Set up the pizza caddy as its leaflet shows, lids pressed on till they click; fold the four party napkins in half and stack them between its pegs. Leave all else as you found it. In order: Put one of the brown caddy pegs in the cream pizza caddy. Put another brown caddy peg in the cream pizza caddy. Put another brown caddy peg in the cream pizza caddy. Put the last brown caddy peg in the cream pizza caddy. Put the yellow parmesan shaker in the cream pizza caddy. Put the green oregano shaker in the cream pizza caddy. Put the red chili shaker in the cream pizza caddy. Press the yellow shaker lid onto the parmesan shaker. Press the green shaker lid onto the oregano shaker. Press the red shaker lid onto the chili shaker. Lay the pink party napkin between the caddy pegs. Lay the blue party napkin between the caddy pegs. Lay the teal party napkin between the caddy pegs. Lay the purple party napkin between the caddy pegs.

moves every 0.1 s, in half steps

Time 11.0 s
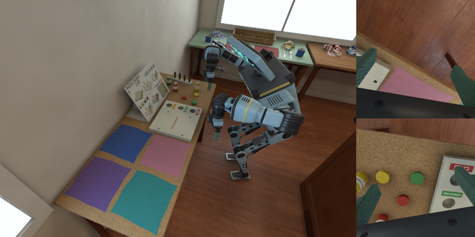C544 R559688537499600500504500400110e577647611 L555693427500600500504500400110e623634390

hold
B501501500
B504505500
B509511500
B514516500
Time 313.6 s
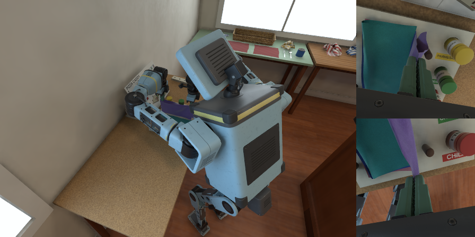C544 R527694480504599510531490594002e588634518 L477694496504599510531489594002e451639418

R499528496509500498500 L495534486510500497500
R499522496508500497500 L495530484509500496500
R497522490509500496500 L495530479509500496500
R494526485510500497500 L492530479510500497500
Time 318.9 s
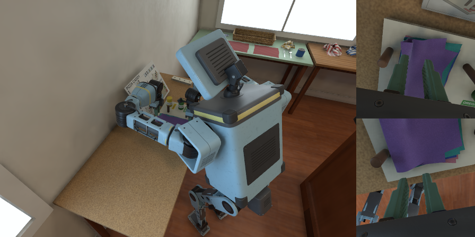C544 R524706458500600500531500595022e577645514 L469706476500600500532500595022e443642405

hold
R500502503500498500500 L500502500
R502506506500496500503 L502504499500500500497
R503508510500492500500 L503508500
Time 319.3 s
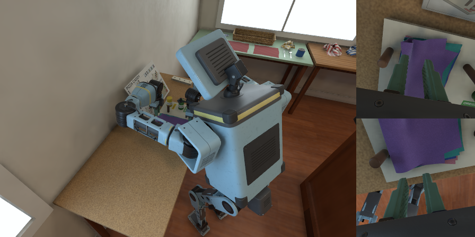C544 R524707459500600500530500595025e578645514 L469707476500600500532500595021e443642405

R503512515499488498503 L504510502500500500495
R506516518497486500500 L504512502
R505518521498484501503 L506514501500500500496
R507518522498482501500 L507516500
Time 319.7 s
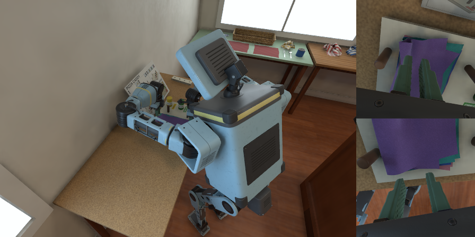C544 R525710462500600499520501598031e581647516 L470709477500600500532500595012e443644406

R507518522498482501503 L507518500
R507518522498482501500 L506516501
R508520524499480498500 L506514501500500500496
R507520522499480498500 L506516501
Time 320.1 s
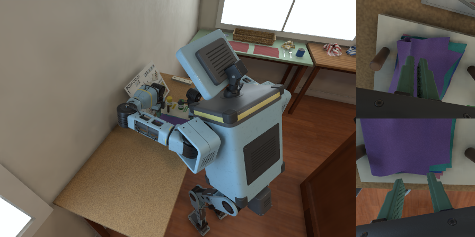C544 R527714468500600498505502600034e586650518 L472713477500600500532500595007e444646407

R505518524498482501505 L506516501
R507518522498482501500 L506516501
R507518522498482501500 L506516501500500500493
R504516519500486500500 L506514501
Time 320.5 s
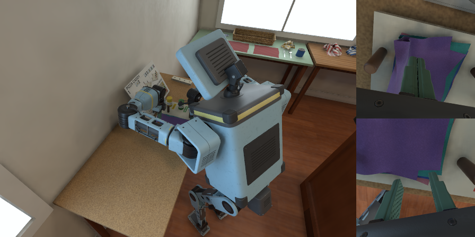C544 R528718473500600497491503600039e590652520 L473716477500600500532500595000e444648408

R503512515499488498503 L504510502
R504508512497490500500 L503506500
R503506508498494501500 L502504499
hold
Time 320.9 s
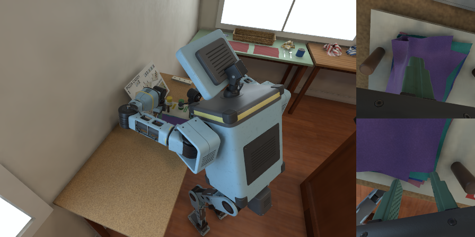C544 R529720475501600496484504599042e592653520 L473718477500600500532500595000e444649408

L500502500
R500500500
hold
hold
R500502500 L500504500
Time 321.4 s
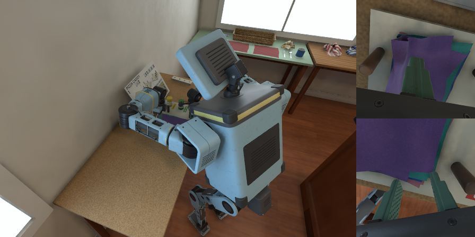C544 R529721475501600496484504599042e592653520 L474718477500600500532500595000e444649408

R500504500 L500510500
R497508500 L500516500
R497508500 L500518500
R500510500 L500518500
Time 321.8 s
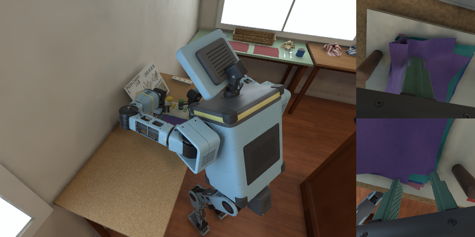C544 R529722475501600496484504599042e592654520 L474722477500600499532500595000e444650408

R500512500 L500518500
R500514500 L500518500
R500514500 L500514500e500500500
R500512500 L500510500
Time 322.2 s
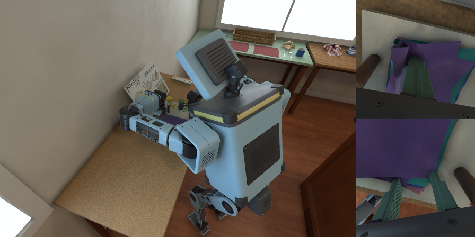C544 R528725475501600496484504599042e591656520 L474725477500600500532500595000e445652409

R500510500 L500508500
hold
hold
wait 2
R500508503499500498496
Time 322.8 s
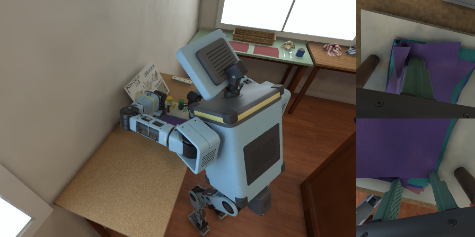C544 R528725475500600496484504599042e591656520 L474726477500600500532500595000e445652409

R499508506499500498493
hold
R501508504497500500496
hold
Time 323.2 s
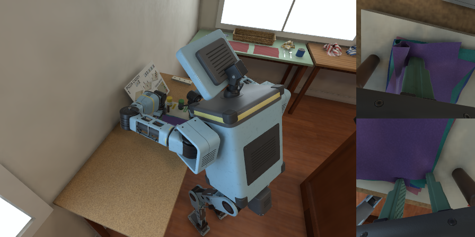C544 R528725476500600496483504599031e592656520 L474726477500600500532500595000e445652409

R501508504498500497500
R501508504
R501508504499500498500
hold
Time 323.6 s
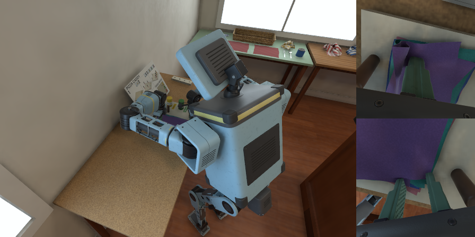C544 R528725476501600495483506598031e592656520 L474726477500600500532500595000e445652409

R501508502
R501508502500500500497
R501508504499500498500
R501506504498500497497
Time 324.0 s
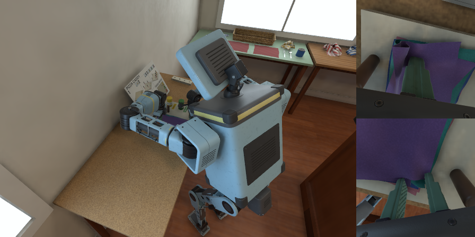C544 R528725477501600494483506598028e592656520 L474726477500600500532500595000e445652409

R501506504496502498500e500498500
R501508504497502500496
R501508504497500500500
R501506504496500498500
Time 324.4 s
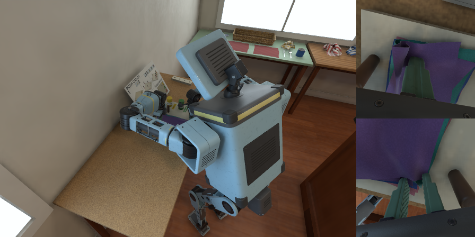C544 R528725477501600492483508598021e593655520 L474726477500600500532500595000e445652409

hold
hold
hold
hold
R502506503513500500500
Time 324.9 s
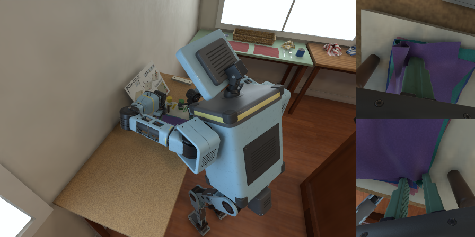C544 R528725478501600491483509598021e593656520 L474726477500600500532500595000e445652409

R502504503525500504500
R501502502528500504500
R501498502527500503500
R501494502518500501500 L500496500
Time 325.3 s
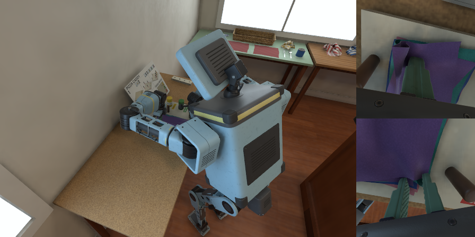C544 R528724478498600510483490598021e588653519 L474726477500600500532500595000e445652409

R500488500 L500486500
R500476500496500498500 L498476501
R498468501489500498500 L500470500
R498468501483502497500 L500470500
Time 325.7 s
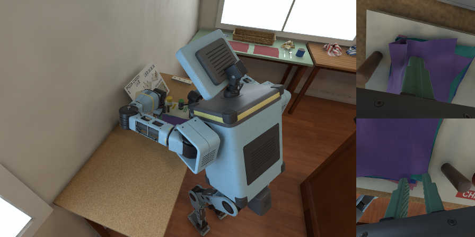C544 R528721478498599510483490598021e589650519 L473722477500600500532500595000e444650408

R500472500482500496500 L501472502
R500482500489500498500 L501482502
L500494500
hold
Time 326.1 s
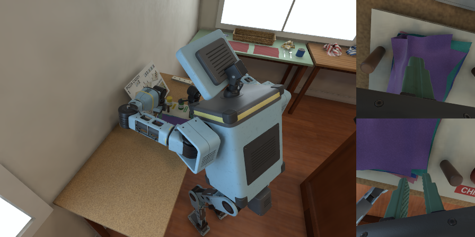C544 R528716478500600500484500599021e592649520 L474717477500600500532500595000e444648408

hold
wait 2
R495502496 L500502503500502500510
R488502491500500500496 L500502507500504500509
R480500487 L498502511500506500500
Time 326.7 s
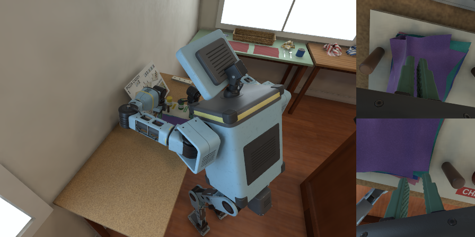C544 R527716477500600500483500599021e590650520 L474717478500600500533500595006e444648409

R475500483500500500496 L499502516500508500508
R468500477 L500504520498510501500
R461500471500500500496e455496479 L501506524498510501508
R457502469 L499506526498512501500
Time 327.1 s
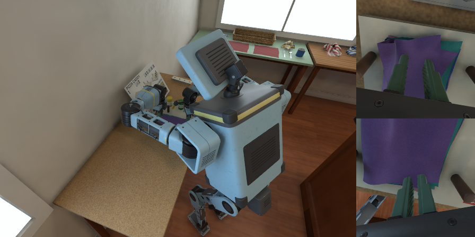C544 R520716472500600500483500599008e582650516 L473718482499600499539501592024e447649412

R455502469 L497504527498514501508
R455500466 L497504527498512501500
R456500468500500500492 L500504527498512501508
R459502471 L500506527498512501500
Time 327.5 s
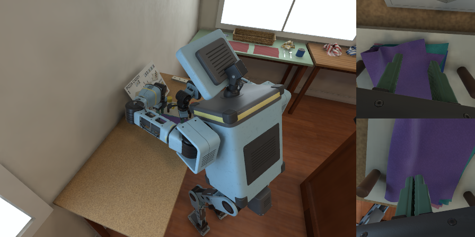C544 R511716465501600500483500599001e572651510 L473719487499600497547503588039e451650418

R464502475 L499506523498512501500
R477510482 L500512517498508501500
R488520491 L500518510500504500500e508502511
R496526498 L500520503500502500500
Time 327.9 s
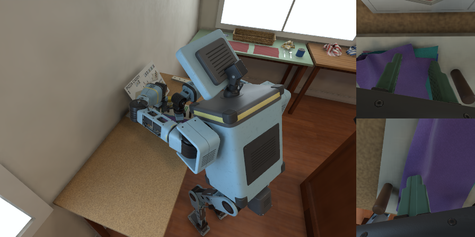C544 R505718460501600500483500599000e566653506 L473722492498600496554504584040e454651422

R500526500 L498516501
R500522500 L500516500
R500520500 L500516500
R500516500 L500514500
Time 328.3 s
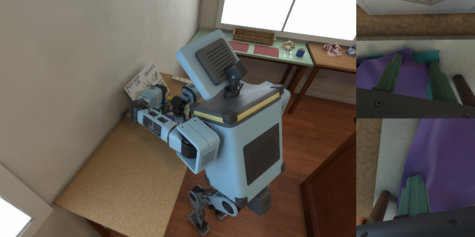C544 R505723460501600500484500599000e566656505 L473725492498600496554505584040e454653422

R500512500 L500510500
L500508500
L500508500500500500503
L500508500500500500503
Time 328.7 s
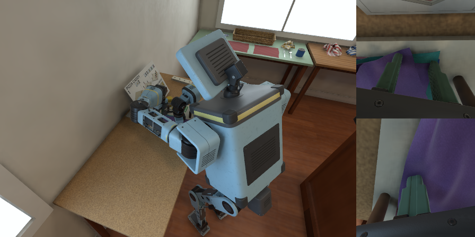C544 R505725460501600500484500599000e566656505 L473726492498600496554504584042e454653422

hold
L500508500498500501497
hold
hold
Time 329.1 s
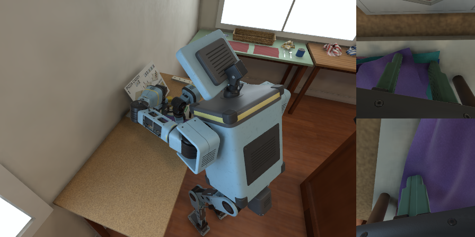C544 R505725460500600500484500599000e566656505 L473726492498600496554504584040e454653422

hold
R500504500
L500508500500500500497
R500504500 L501508502498500501500
L501506502498500501496
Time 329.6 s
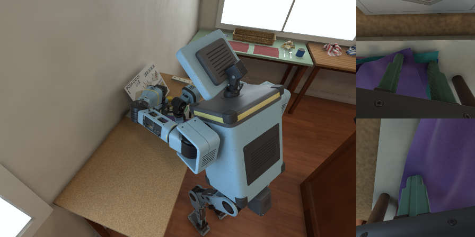C544 R505725460500600500484500599000e566656505 L473726492498600497554504584037e455653423

L502506503498500501500
L500508503498500501496
L501508502498500501500
L501506502498500501497
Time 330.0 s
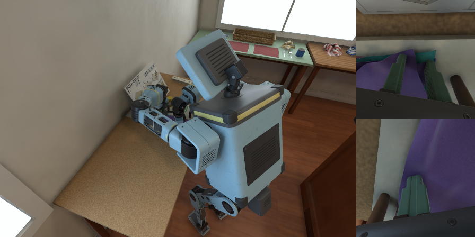C544 R505725460500600500484500599000e566656505 L473726493497600496554505584029e455653423

L501506504497500502500
hold
L501508502
hold
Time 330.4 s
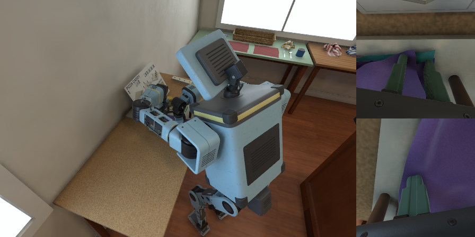C544 R505725460500600500484500599000e566656505 L474726494496600495554506584026e456654425

hold
L501506502498500501497
L502506503498500501493
L502506503497500502500
L501506502497500502497
